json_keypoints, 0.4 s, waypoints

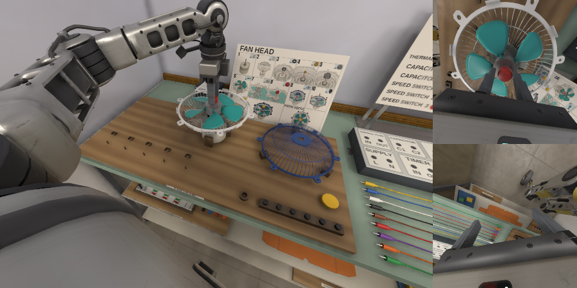R 206 -365 258, 0 0 -100, -76 65 0, 110. L 502 301 198, 0 -1 -100, 95 32 0, 39. Base. Head 32 47. Camera 108 42 477, 58 36 -73, 53 -85 0
{"right": {"points": [205.5, -365.0, 378.2, 255.3, -407.7, 258.5, 156.8, -322.8, 257.9]}, "left": {"points": [502.1, 301.6, 317.6, 530.6, 310.3, 197.6, 474.3, 291.5, 197.6]}, "base": [0.0, 0.0, 0.000], "head": [0.561, 0.819]}

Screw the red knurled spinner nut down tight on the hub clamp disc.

{"right": {"points": [205.4, -365.1, 378.1, 255.2, -407.8, 258.4, 156.7, -322.9, 257.8]}, "left": {"points": [502.1, 301.9, 318.1, 511.6, 305.8, 198.1, 493.3, 296.8, 198.1]}, "base": [-0.1, 0.0, 0.000]}
